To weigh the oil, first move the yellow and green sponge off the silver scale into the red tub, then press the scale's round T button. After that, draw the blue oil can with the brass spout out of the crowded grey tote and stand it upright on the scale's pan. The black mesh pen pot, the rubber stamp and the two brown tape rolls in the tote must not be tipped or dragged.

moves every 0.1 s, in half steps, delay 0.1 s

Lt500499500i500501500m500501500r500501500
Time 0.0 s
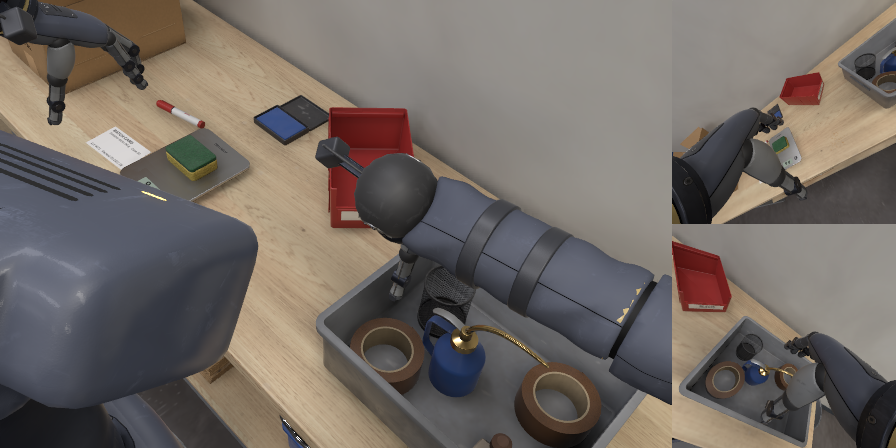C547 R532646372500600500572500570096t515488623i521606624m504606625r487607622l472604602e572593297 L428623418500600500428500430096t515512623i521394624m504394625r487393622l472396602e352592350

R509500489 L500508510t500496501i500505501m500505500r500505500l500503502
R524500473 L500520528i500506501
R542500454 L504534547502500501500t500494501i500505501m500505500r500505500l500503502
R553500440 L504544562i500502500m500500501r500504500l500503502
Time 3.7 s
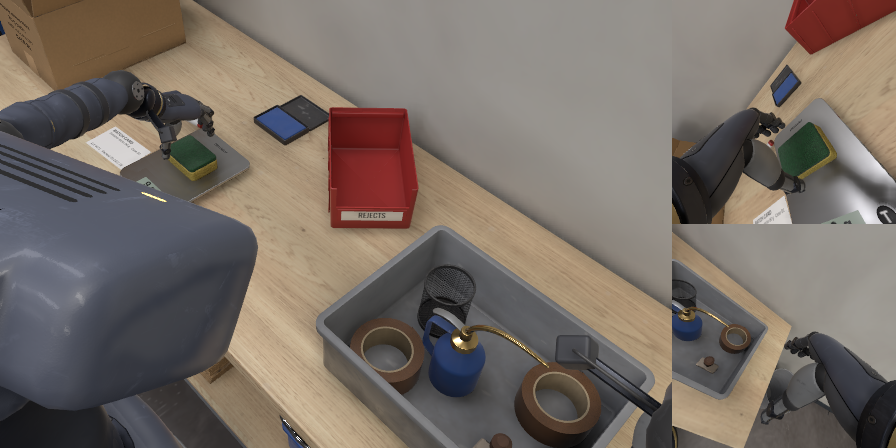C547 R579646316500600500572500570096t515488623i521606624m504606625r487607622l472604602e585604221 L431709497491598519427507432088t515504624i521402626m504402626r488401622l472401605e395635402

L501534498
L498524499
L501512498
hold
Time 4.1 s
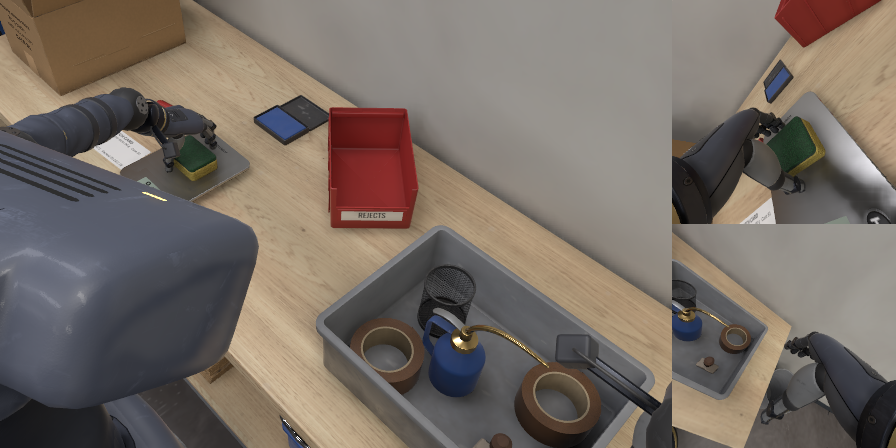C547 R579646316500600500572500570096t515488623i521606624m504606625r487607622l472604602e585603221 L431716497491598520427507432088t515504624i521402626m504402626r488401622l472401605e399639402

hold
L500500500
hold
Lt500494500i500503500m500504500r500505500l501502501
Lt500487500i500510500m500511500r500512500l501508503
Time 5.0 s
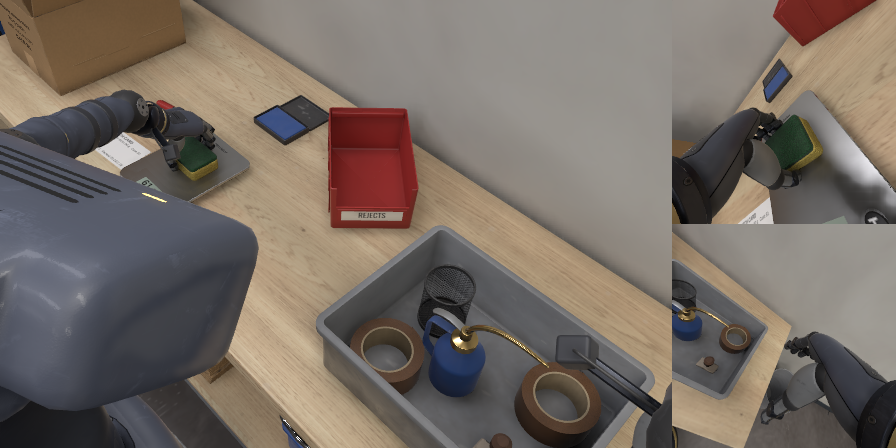C547 R579646316500600500572500570096t515488623i521606624m504606625r487607622l472604602e585603221 L431717497490598520427507432062t515491624i521414625m504415626r488415622l473411609e399640402

Li500505500m500504500
Li500501500m500502500r500505500l500504499
Lt500492500i500503500m500502500r500505500
Lt500491500i500503500m500502499l500505500
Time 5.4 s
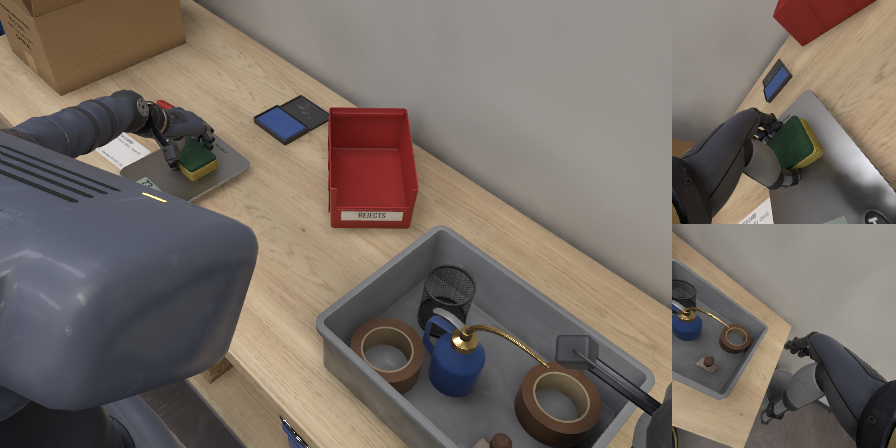C547 R579646316500600500572500570096t515488623i521606624m504606625r487607622l472604602e585603221 L431717497490598520427507432058t515490624i521417626m504418626r488419622l473418609e399640402

L500496500
L500480500i500504499m500503499r500503500l500502500
L500458500t500493500m500503500r500504500l500502500
L500438500t500493499i500504500l500502500
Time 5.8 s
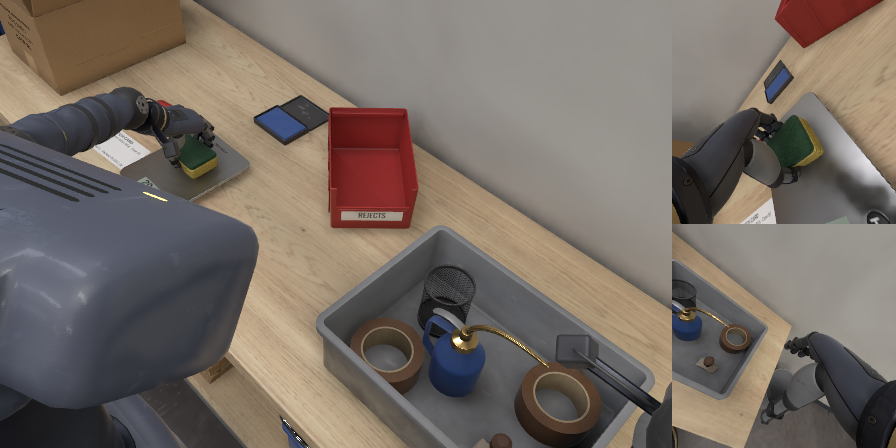C547 R579646316500600500572500570096t515488623i521606624m504606625r487607622l472604602e585603221 L431714497490598520427507432053t516487625i521420625m504419625r487421622l473421609e398639402

L506428499m500503500r500504500
L514424496t499495499l500502500
L522424495t499496500r500504500
L529434495t499497500i500502500l500502500
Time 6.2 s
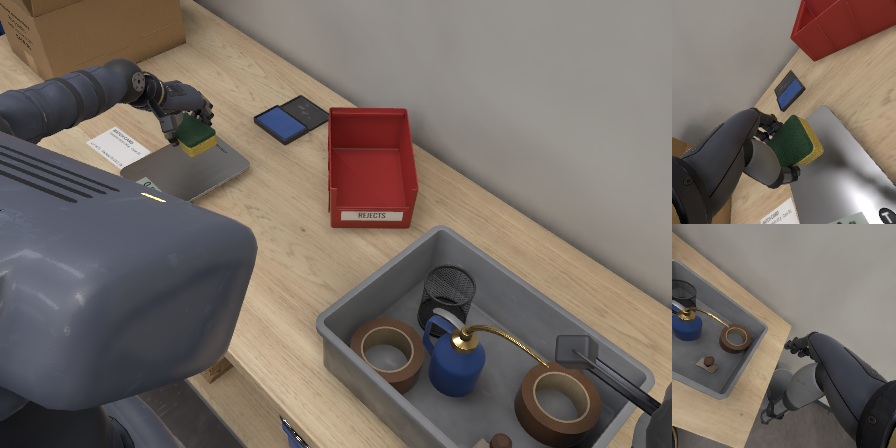C547 R579646316500600500572500570096t515488623i521606624m504606625r487607622l472604602e585603221 L433699496490598520427507432050t516486624i521421626m504421625r487423622l473423609e392630402

L532444495t499497500i500501500
L532454495t499497500
L527464496
L517480495t499497500
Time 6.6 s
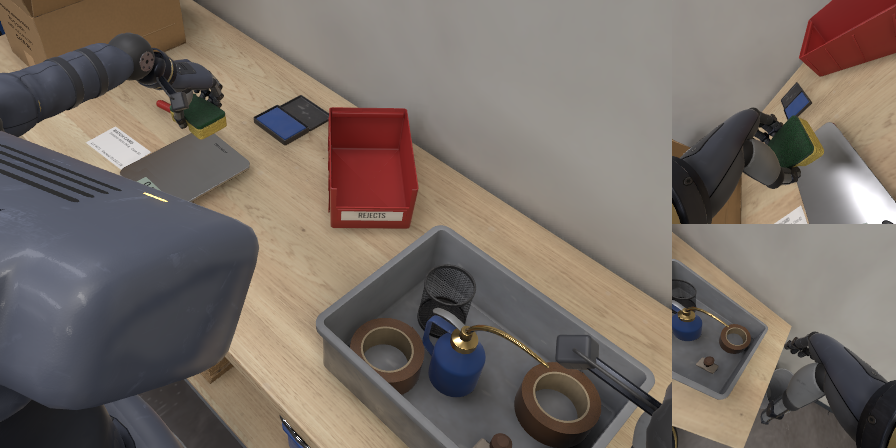C547 R579646316500600500572500570096t515488623i521606624m504606625r487607622l472604602e585603221 L440688495490598520427507432052t516487625i521421626m504421625r487424622l473425609e390625402

Li500501500
hold
hold
L524502496t500497500
L549500490500498497500
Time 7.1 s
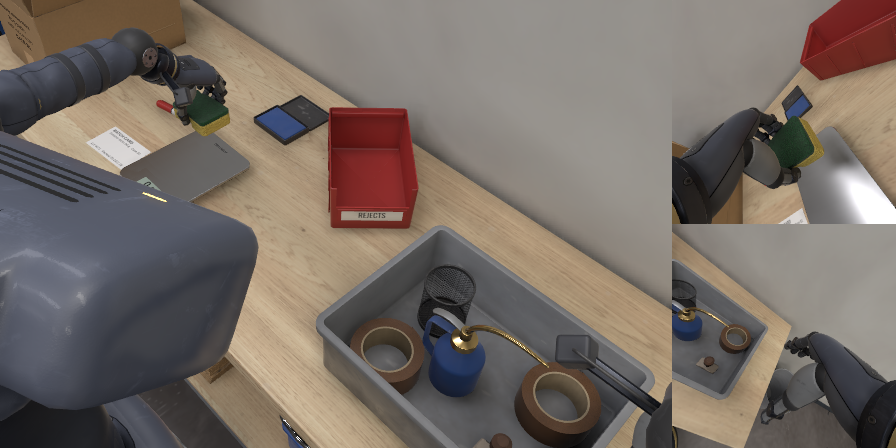C547 R579646316500600500572500570096t515488623i521606624m504606625r487607622l472604602e585603221 L441686495490598520427507432053t515488625i521420626m504421625r487424622l473425609e390625402

L571500488498494496500e522502510
L582498487498490496500m500501500e530504514
L595500484497488495500e539510516
L599500482495488493500e546510519
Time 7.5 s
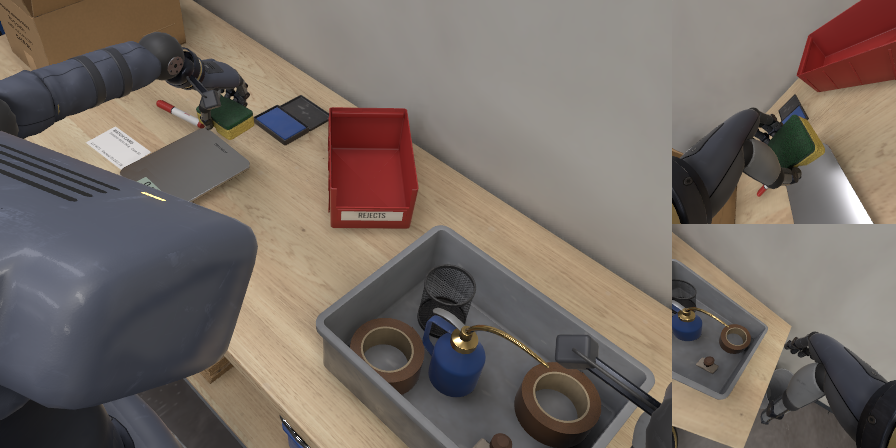C547 R579646316500600500572500570096t515488623i521606624m504606625r487607622l472604602e585603221 L454686492492598518430508429053t516489625i521420626m504421625r487425622l473425609e394626404

L602498482496486492500e550516517
L605498481496486492500e556516517
L603502480496486492500
L602500482496486492500
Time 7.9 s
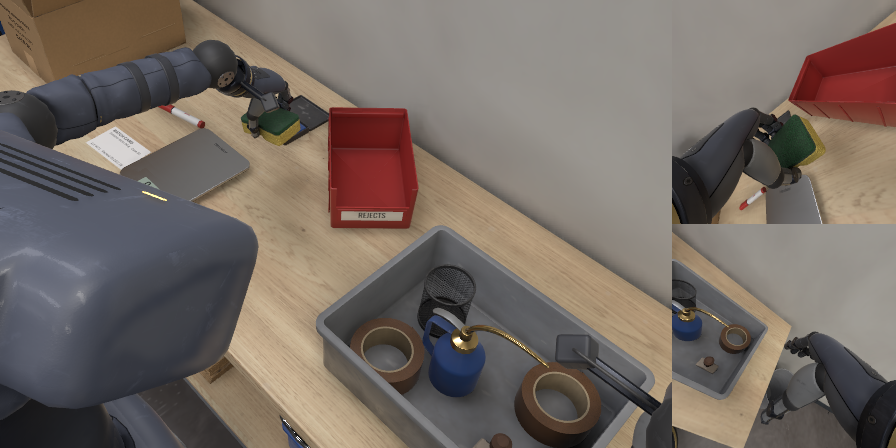C547 R579646316500600500572500570096t515488623i521606624m504606625r487607622l472604602e585603221 L476686488496599514438509422053t516489625i521420626m504421625r487424622l473425609e405629408

L602500482496486492500
L603500483496486492500
L603500483496486492500
L602506482495486493500
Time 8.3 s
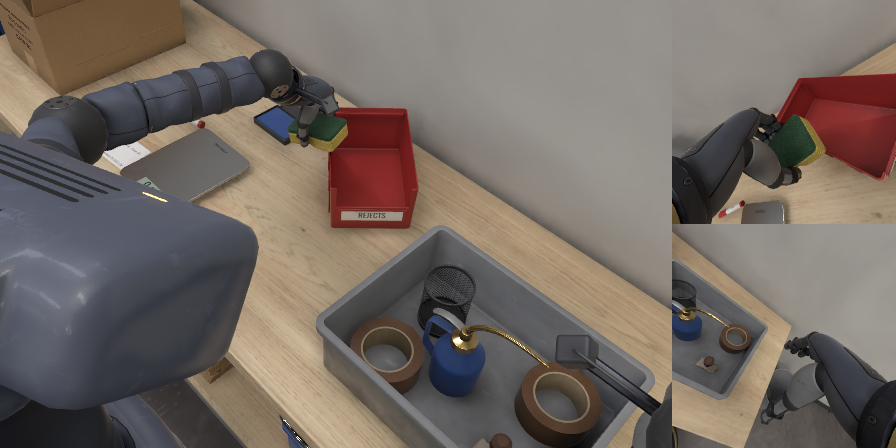C547 R579646316500600500572500570096t515488623i521606624m504606625r487607622l472604602e585603221 L498687484500599511447509416053t516489625i521420626m504421625r487424622l473425609e420632410

L593526482497488495500
L581546485498492496500e580518490
L553568488e561522487
L528578494
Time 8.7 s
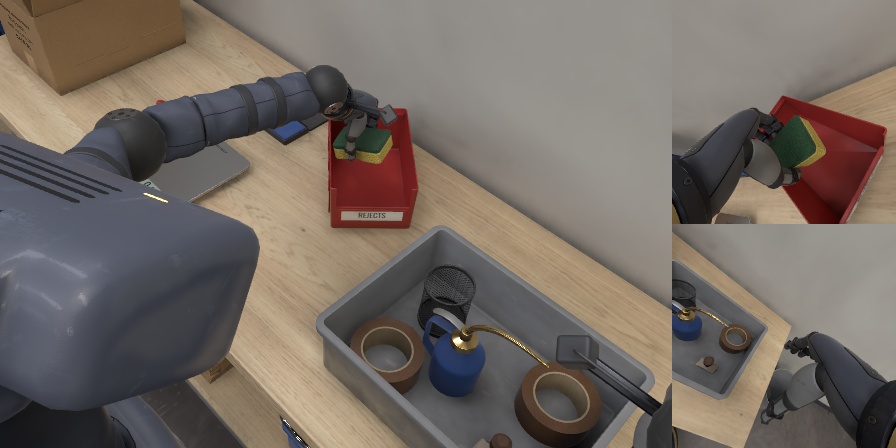C547 R579646316500600500572500570096t515488623i521606624m504606625r487607622l472604602e585603221 L518692480504600508455509411053t516489625i521420626m504421625r487424622l473425609e439636409

L508578499
L500570500
L498560499
L501552498
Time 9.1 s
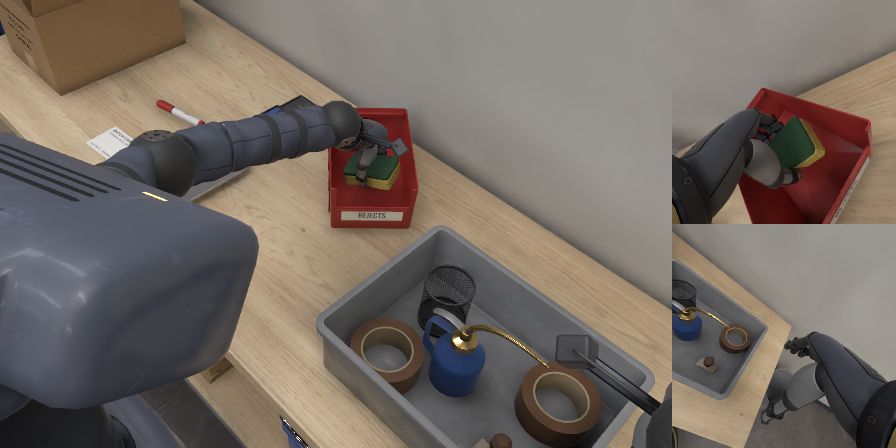C547 R579646316500600500572500570096t515488623i521606624m504606625r487607622l472604602e585603221 L521708479504600508455509411053t516489625i521420626m504421625r487424622l473425609e447642406

L500540500
L498530499
L500516500
hold
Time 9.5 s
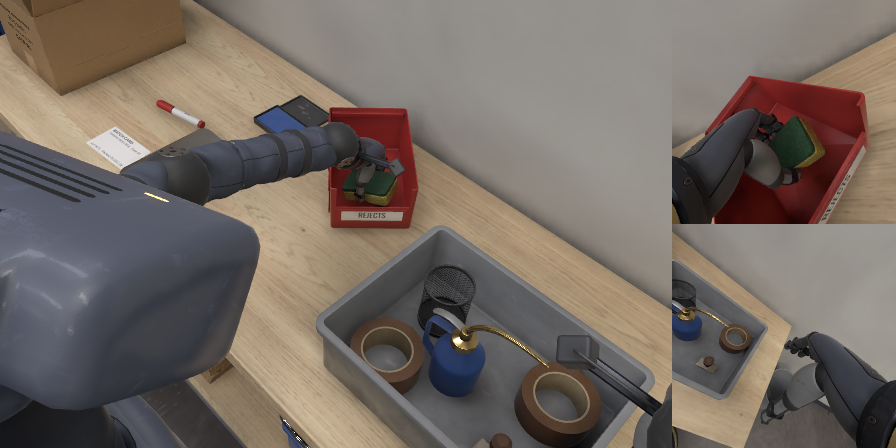C547 R579646316500600500572500570096t515488623i521606624m504606625r487607622l472604602e585603221 L522717479504600508455509411053t516489625i521420626m504421625r487425622l473425609e451646403

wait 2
Lt499497500i500499500m500500499r500501500l500498500
Lt499501500i500496500m500496500r500494500l500492501
Lt499506500i500491500m500491500r500487500l500485499
Lt499507499i500491499m500490500r500487499l500486498
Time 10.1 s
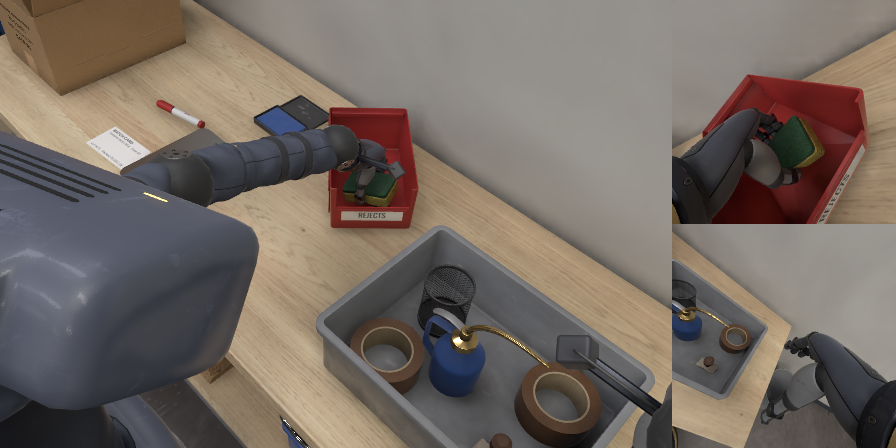C547 R579646316500600500572500570096t515488623i521606624m504606625r487607622l472604602e585603221 L522718479504600508455509411056t516490625i521419626m504419625r487423622l472422610e452646403

Lt499506500i500493500m500492500r501489499
Lt500503500i500497500m500496500r500495499
Lt500501500m500499500r500499500
hold
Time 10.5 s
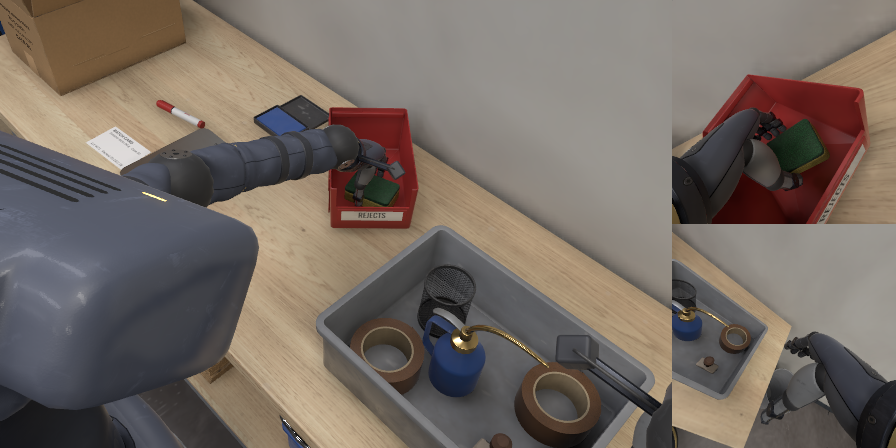C547 R579646316500600500572500570096t515488623i521606624m504606625r487607622l472604602e585603221 L522718479504600508455509411073t515497625i521409626m504409625r487408621l472408608e452646403

L500488500
L499466502
L499440502
L498422499
L494408498e458458523
